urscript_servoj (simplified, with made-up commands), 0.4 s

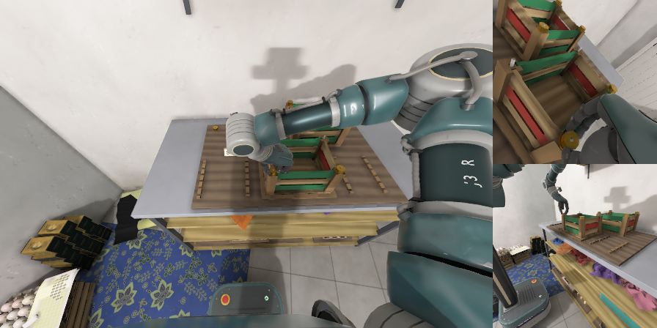R joints 109 26 -113 118 83 -105 156, 450 -116 965, 0 -1 -100, 36 -93 1, 19, tips 15 30 124, 24 65 125, 6 63 124, -10 43 56, -22 42 51. Torso joints 673. Base. Camera 130 -28 1391, 63 0 -77, -2 -100 -2
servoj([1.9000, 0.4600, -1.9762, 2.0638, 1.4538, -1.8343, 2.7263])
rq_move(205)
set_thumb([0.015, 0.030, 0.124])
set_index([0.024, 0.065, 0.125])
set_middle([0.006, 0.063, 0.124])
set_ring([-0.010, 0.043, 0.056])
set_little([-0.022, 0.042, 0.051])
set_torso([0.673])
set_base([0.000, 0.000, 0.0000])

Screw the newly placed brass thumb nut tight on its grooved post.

servoj([1.9582, 0.5798, -2.0281, 2.2468, 1.1882, -1.6476, 2.3218])
rq_move(187)
set_thumb([0.015, 0.025, 0.124])
set_index([0.024, 0.068, 0.125])
set_middle([0.006, 0.066, 0.124])
set_ring([-0.011, 0.043, 0.056])
set_little([-0.021, 0.041, 0.051])
set_torso([0.674])
set_base([0.000, 0.000, -0.0003])
